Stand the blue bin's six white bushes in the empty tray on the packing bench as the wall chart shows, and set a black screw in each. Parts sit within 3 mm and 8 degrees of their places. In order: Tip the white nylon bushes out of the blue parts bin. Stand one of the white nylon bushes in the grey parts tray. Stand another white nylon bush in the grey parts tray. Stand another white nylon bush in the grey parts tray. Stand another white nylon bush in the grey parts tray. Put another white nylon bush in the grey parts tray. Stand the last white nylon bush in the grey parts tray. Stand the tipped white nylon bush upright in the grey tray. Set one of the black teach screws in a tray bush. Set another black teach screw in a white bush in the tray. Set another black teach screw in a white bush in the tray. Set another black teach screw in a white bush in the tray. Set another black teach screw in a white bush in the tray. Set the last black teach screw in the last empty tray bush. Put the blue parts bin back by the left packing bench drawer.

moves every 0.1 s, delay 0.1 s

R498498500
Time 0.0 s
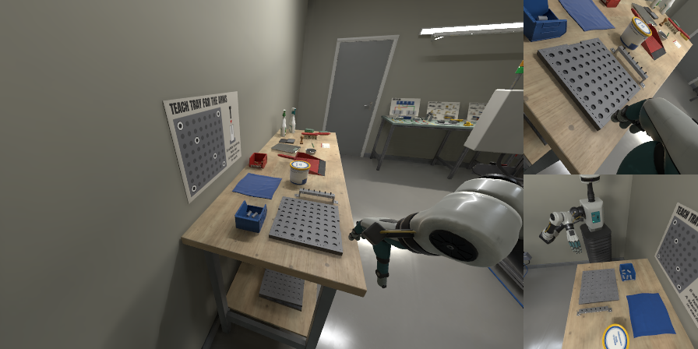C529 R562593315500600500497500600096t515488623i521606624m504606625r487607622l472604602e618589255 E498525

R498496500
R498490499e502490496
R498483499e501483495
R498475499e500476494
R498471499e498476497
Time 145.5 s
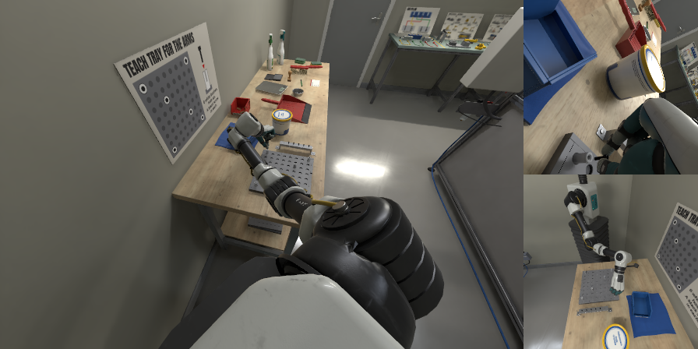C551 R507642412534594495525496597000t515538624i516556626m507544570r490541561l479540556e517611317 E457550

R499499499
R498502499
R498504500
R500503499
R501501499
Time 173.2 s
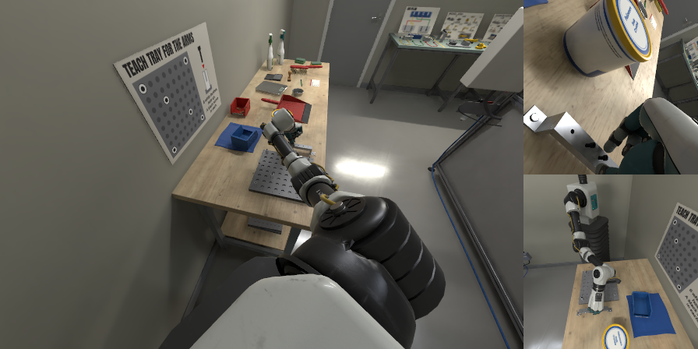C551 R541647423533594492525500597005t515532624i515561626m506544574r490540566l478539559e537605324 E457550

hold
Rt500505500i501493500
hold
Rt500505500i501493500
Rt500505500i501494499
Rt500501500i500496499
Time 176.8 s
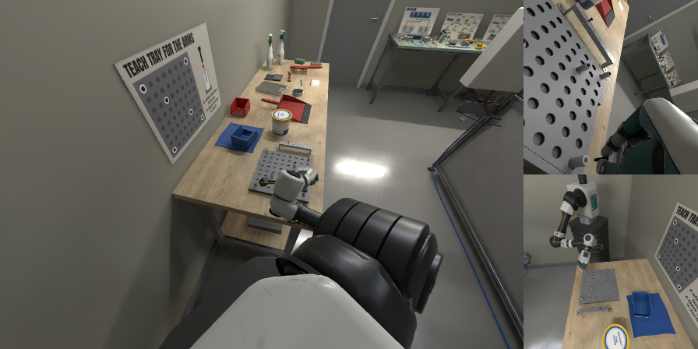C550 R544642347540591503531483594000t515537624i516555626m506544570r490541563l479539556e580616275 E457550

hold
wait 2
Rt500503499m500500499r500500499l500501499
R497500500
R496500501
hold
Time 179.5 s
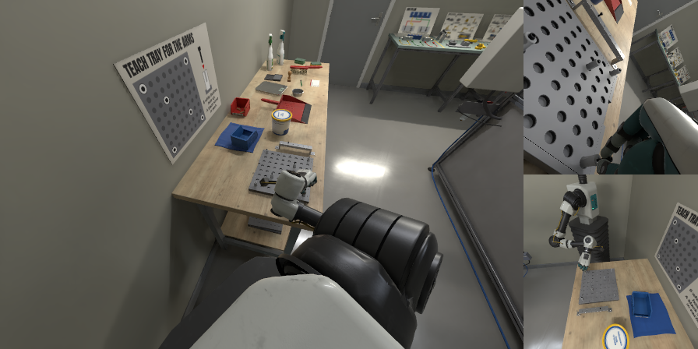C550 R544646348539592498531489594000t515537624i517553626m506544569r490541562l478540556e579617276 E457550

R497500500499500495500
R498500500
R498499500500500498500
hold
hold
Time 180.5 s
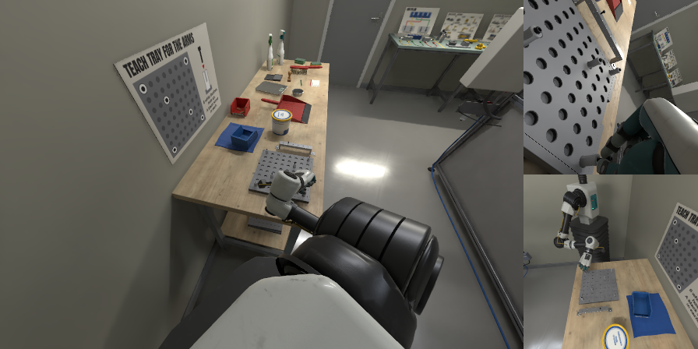C550 R544646348544590498530488594000t515537624i517553626m506544569r490541562l478540556e575620275 E457550

hold
R499500500
hold
hold
hold
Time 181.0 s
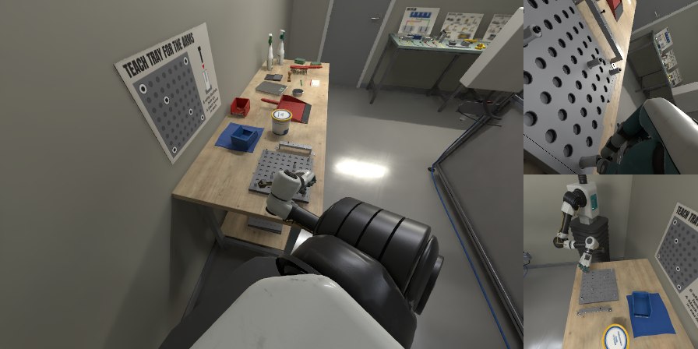C550 R544647349544590498530488594000t515537624i517553626m506544569r490541562l478540556e575620275 E457550

R498500500
hold
R498500499
Rt502503500
hold
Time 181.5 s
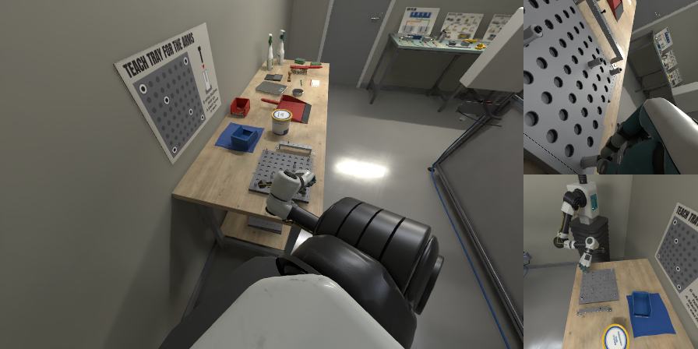C550 R544647349544590498530488594000t515537624i517553626m506544569r490541562l478540556e575620275 E457550

hold
hold
Rt500501500i500499500
Rt500500499i500499500
Rt500498500i500502500
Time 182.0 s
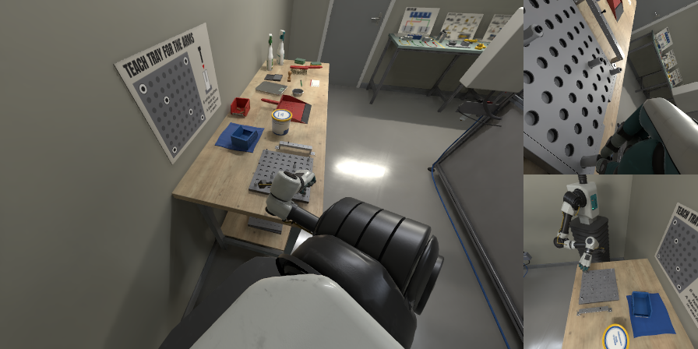C550 R544647348544590498530488594000t515537624i516554626m506544569r490541562l478540556e575620274 E457550

Rt500495500i499504499
Rt500493500i499509499m500500501r500500501l500500501
Rt500493500m500500502r500500502l500499502
R498499500t500494500i499505500m500499503l501499503
Rt500498500m500499503r500500502
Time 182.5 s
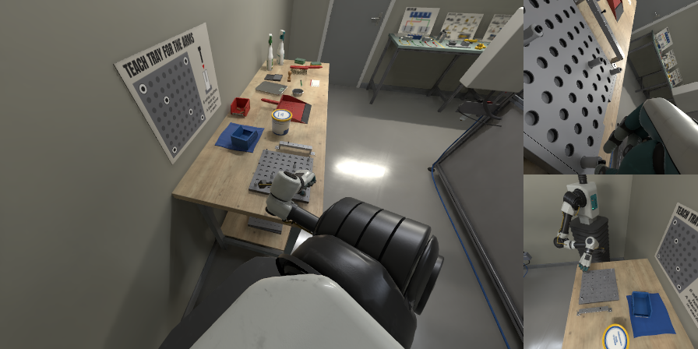C550 R544647348544590498530488594007t515530624i516561625m506544571r490541563l478540557e575620274 E457550

Rt500502500m500500502r500500502l500500502
Rt500504500m500501502l500500501
Rt500503500r500499501
hold
R499497500
R499494500
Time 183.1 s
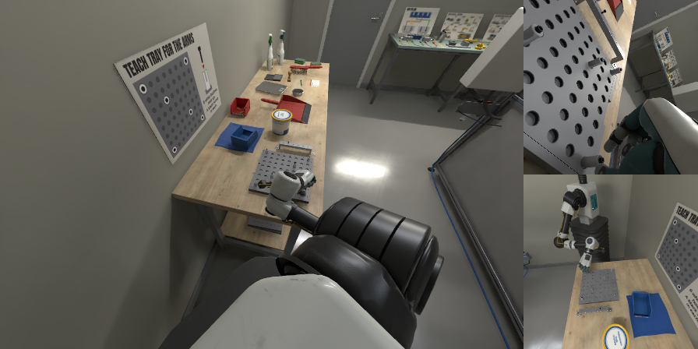C550 R544647349544590498530488594006t515532624i515562625m507544574r490540566l479539559e574620274 E457550

R498494500
R498496500
hold
hold
hold
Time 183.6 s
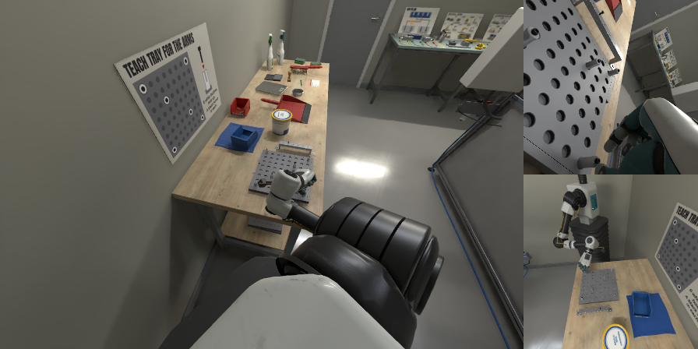C550 R544646349544590498530488594006t515532624i515562625m507544574r490540566l479539559e575620275 E457550

R497493508499498500500
R496488518498495500500
R494488533497492500500
R493493544496489500500
R492497555495487501500
R491497562495485501500
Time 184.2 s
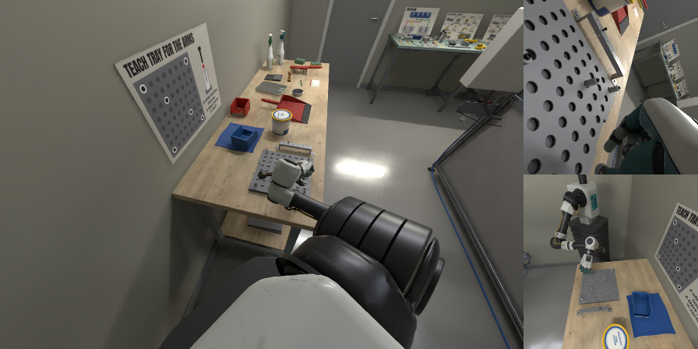C550 R542643360544590498521491597006t515532624i515562625m507544574r490540566l479539559e578614287 E457550

R490497568496484502500
R489497570496484503500
R489496570497485503500
R490497567498486503500
R491497562499487504500
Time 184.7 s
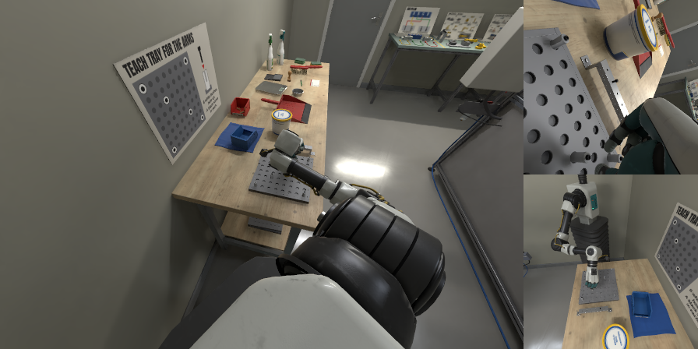C551 R538642394541591501495501600006t515532624i515562625m507544574r490540566l479539559e567609308 E457550

R492498556500488504500
R493498548501489503500
R494501541501491503500
R495505531501493503500
R496509523501494502500
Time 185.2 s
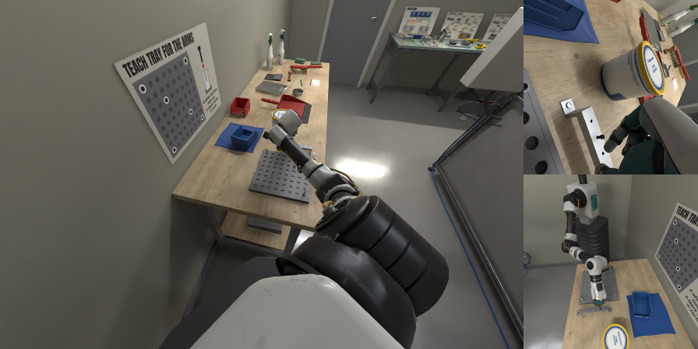C551 R535642419535594506478502597006t515532624i515562625m507544574r490540566l479539559e551607319 E457550

R497512512502496501500
R498512504
R499508499
hold
hold
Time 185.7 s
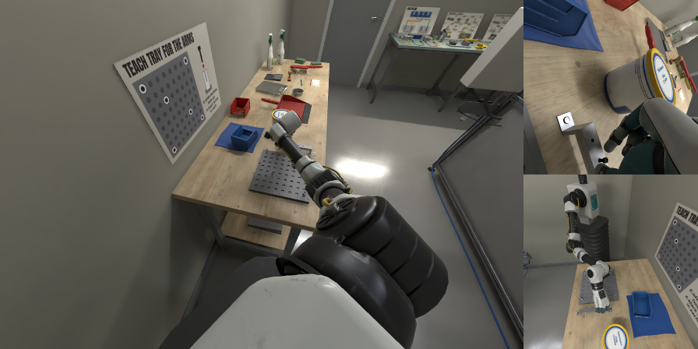C551 R534647424533594509473500596006t515532624i515562625m507544574r490540566l479539559e548607320 E457550

hold
hold
R501498498
R501497497
hold
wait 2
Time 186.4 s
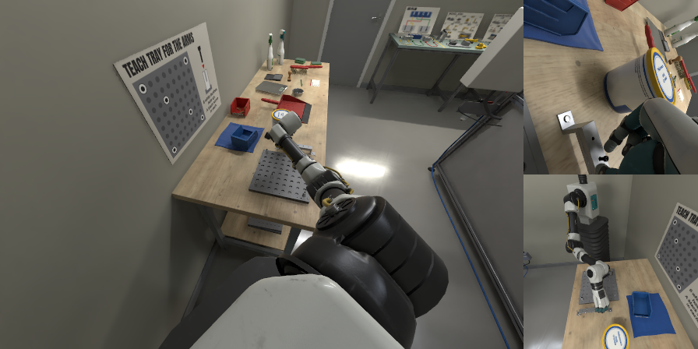C551 R534647424533594509473500596006t515532624i515562625m507544574r490540566l479539559e549607320 E457550

Rt500504500i500496500
hold
Rt500504500
R501498498t500504500i501496500
Rt500504500
Rt500504500i501496500
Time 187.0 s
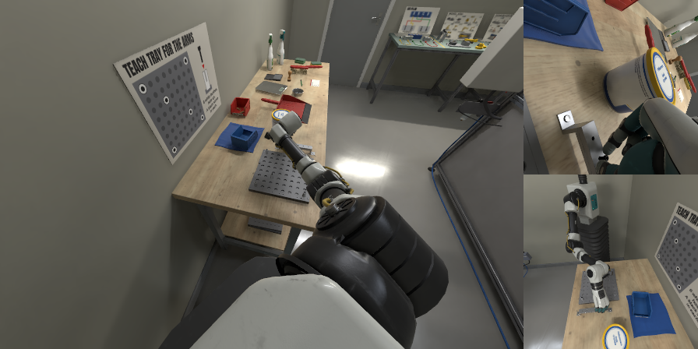C551 R535647424533594509473500596000t515537624i516557625m507544574r490540566l479539559e549607319 E457550

Rt500501500i500499500
Rt500502499i500497499m500500498r500500499l500500499
Rt500504499i500495499m500500497r500501498l500500498
Rm500500497r500500497l500500497
R499498499m500500497r500500498
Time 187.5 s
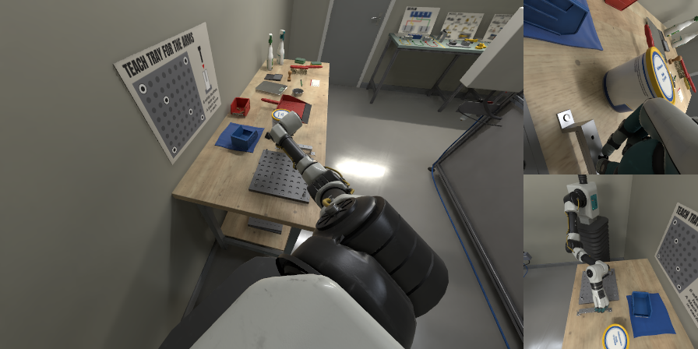C551 R535647424533594510473500596000t515538625i516556626m507544572r490540564l479539558e549607319 E457550

Rr499500498
hold
hold
R500496498
R500494498
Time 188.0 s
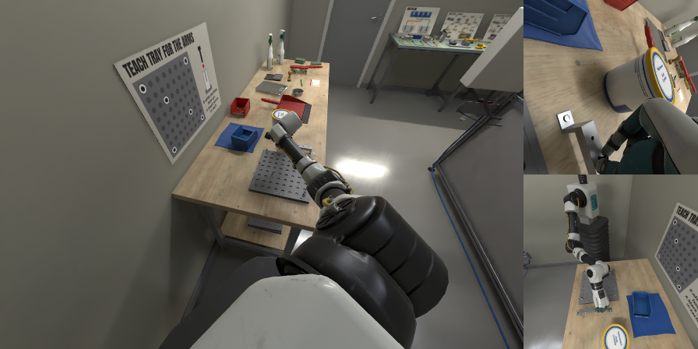C551 R535647424533594509473500596000t515538625i516556626m507544569r490540562l478539556e549607320 E457550

R500490499
R500488498
R497486494500499500500
R494486489500498500500
R487489480500497500500
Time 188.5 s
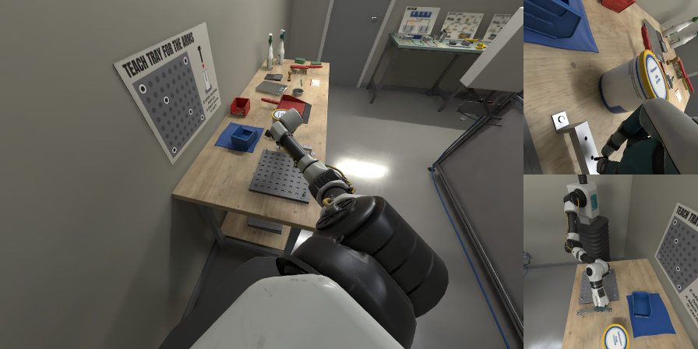C551 R534643423533594510473500596000t515538625i516556626m507544569r490540562l478539556e550606320 E457550

R481492470500496500500
R474496459500494500500
R470497452501492501500
R466498445501491501500
R463498441500491501500
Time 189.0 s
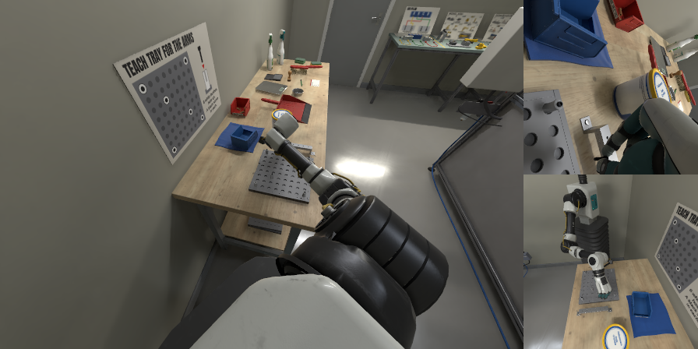C551 R523640406531594514464498593000t515538625i516556626m507544569r490540562l478539556e561612309 E457550

R461499439500491500500
R461499441500491500500
R463499445500492501500
R466498449500493501500
R471499456500493500500
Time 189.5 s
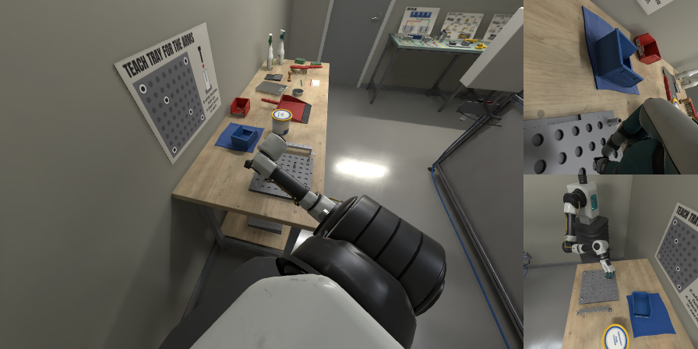C551 R507640382529594519452497587000t515538625i516556626m507544569r490540562l478539556e557622297 E457550

R474499461500494500500
R478500467500495500500
R482500472500496500500
R487503480500497500500
R491505486500498500500
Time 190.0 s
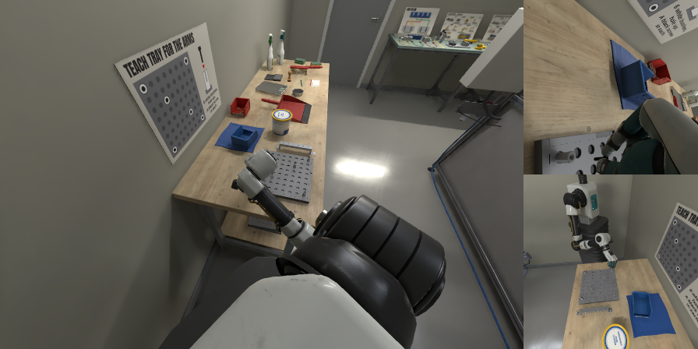C550 R496640364526594523444496583000t515538625i516556626m507544569r490540562l478539556e542632280 E457550

R495505493
R497502497
hold
hold
R499498499
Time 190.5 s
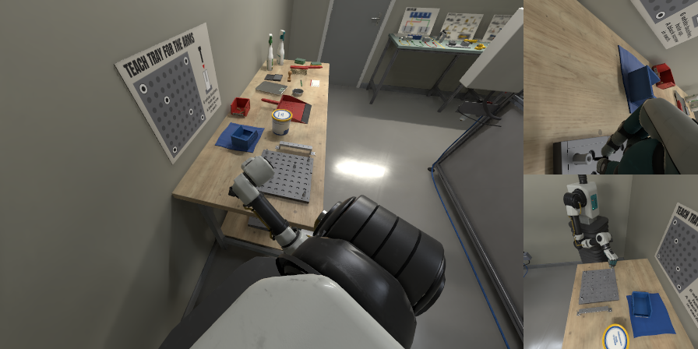C551 R493642361526594523442496582000t515538625i516556626m507544569r490540562l478539556e538633275 E457550

R499499499
R498502498
R498504498
R499504498
R500502500
hold
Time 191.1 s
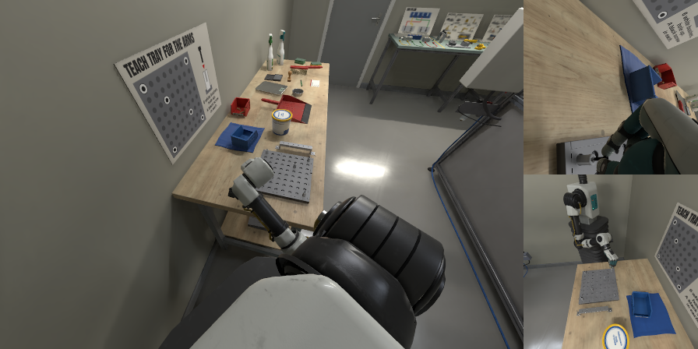C550 R493644360526594523442496582000t515538625i516556626m507544569r490540562l478539556e538634274 E457550

R500501501
R499501500
R499502499
R499503499
R499503499500499500500
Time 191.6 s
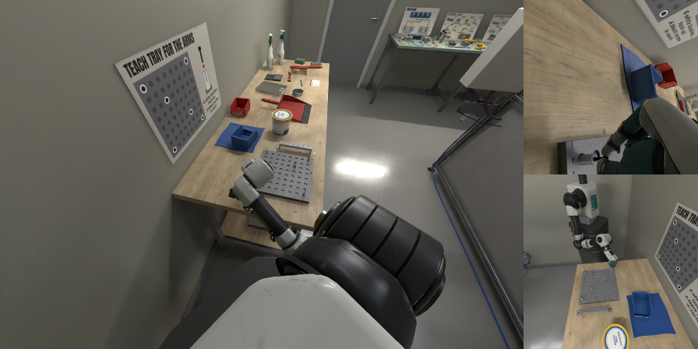C551 R493645360526594523442496582000t515538625i516556626m507544569r490540562l478539556e539633273 E457550

hold
hold
hold
R499500499t501502499i501498499
R499501499t500501500i500499500
Rt500498500i500502500
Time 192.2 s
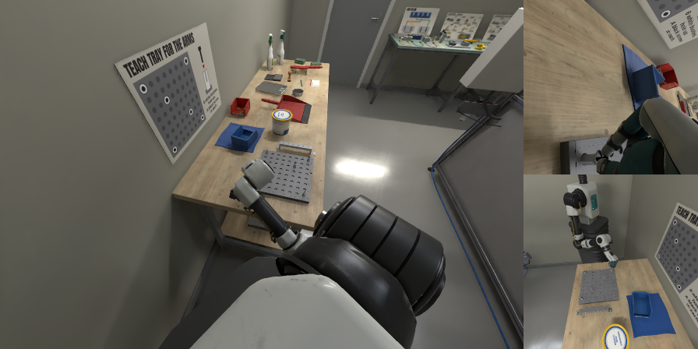C551 R493646361525594523442496581000t515538625i516556626m507544569r490540562l478539556e539633273 E457550

Rt500496500i499504500
Rt500491499i499509499m500500501r500500501l500500501
R499498499m500500502r500500502l500500502
R499493499
R499487499t500498500m500500502r500500502l501500502
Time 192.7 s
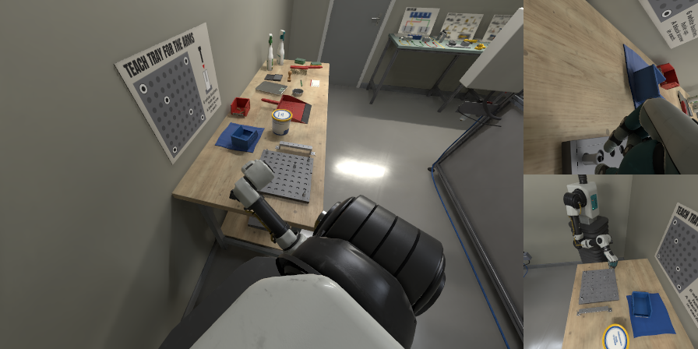C551 R493646360526594523442496581010t515529624i515564625m507544571r490540563l478539557e539633273 E457550

R499484500m500500502r500500502
R499486500
R499490499m500500502l500500501
R499495499r500500501
hold
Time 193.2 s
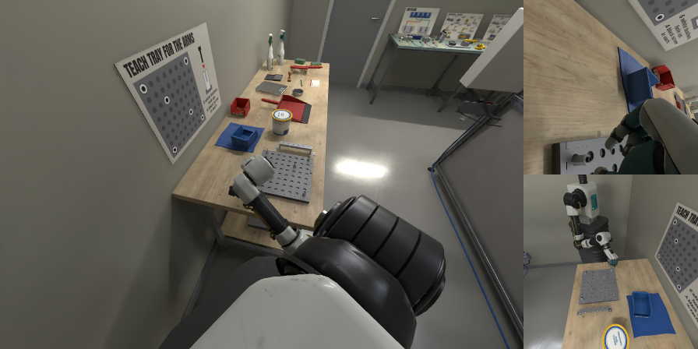C551 R493641360525594523442496581012t515528624i515566625m507544573r490540565l479539559e538633275 E457550

hold
hold
hold
R499499500
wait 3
Rt500499501i500502501m499500501
Rt500491502i500511502m499500512r500499505l501499501
Rt500477502i502524502m498509532r500501525l502497513
Rt500467499i504532499m498537546r497527550l499509538
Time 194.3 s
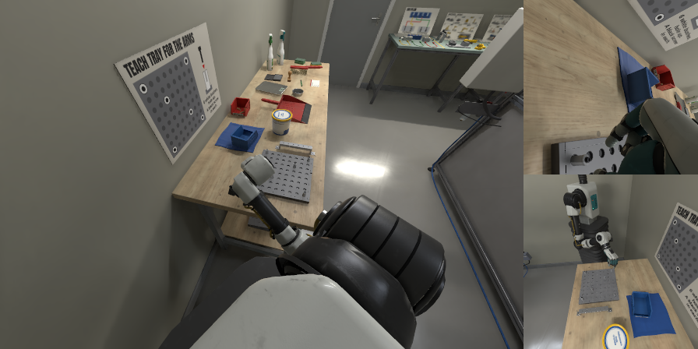C551 R493641361525594523442496581020t515523626i515573627m506543581r490539569l479539561e538633275 E457550

Rt500469497i503525497m497559537r497560549l493541547
Ri504516496m499552518r497559529l491562530
Rm500526503r500542505l494554505
Ri502504499m501510499r501516498l499525495
Rr501508498l501511494
